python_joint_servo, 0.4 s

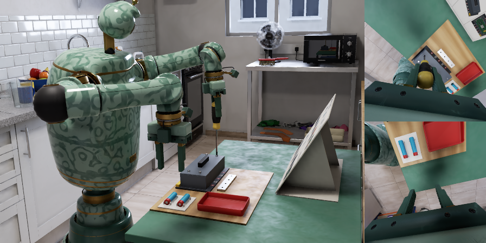R joints 117 73 -103 121 -119 109 -72, 417 -338 177, 0 1 -100, 99 -11 0, 50. L joints 114 31 -91 110 -117 111 70, 454 102 228, 7 1 -100, 46 -89 2, 29. Torso joints 276. Base. Camera 768 -1375 568, -28 93 -24, 96 28 -3
right.servo_j([2.044, 1.269, -1.806, 2.104, -2.078, 1.899, -1.249])
right.gripper.move(0.050)
left.servo_j([1.986, 0.542, -1.588, 1.921, -2.042, 1.945, 1.225])
left.gripper.move(0.029)
torso.move(0.276)
base.move(0.000, 0.000, 0.000)

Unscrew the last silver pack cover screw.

left.servo_j([1.912, 0.515, -1.510, 1.879, -2.132, 2.100, 2.091])
left.gripper.move(0.019)
